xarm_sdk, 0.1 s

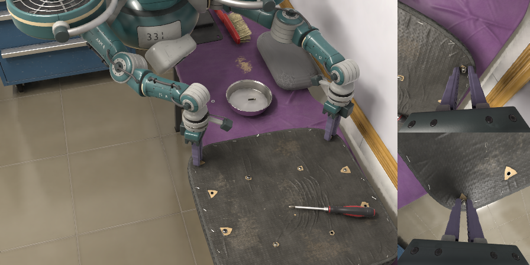R 419 37 86, 5 2 -100, 84 -54 3, 11. L 425 435 87, 5 3 -100, -50 86 0, 18. Camera 1253 -187 1170, -64 17 -75, 25 97 1
right.set_servo_cartesian([419.4, 36.8, 86.3, 178.4, -2.6, 57.0])
right.set_gripper_position(115)
left.set_servo_cartesian([424.8, 435.3, 87.0, -179.9, 3.1, -149.8])
left.set_gripper_position(191)

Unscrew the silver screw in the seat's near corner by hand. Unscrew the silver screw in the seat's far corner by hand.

right.set_servo_cartesian([419.3, 36.6, 85.7, 178.5, -2.5, 55.2])
right.set_gripper_position(0)
left.set_servo_cartesian([424.1, 434.8, 86.9, -180.1, 3.1, -152.1])
left.set_gripper_position(0)
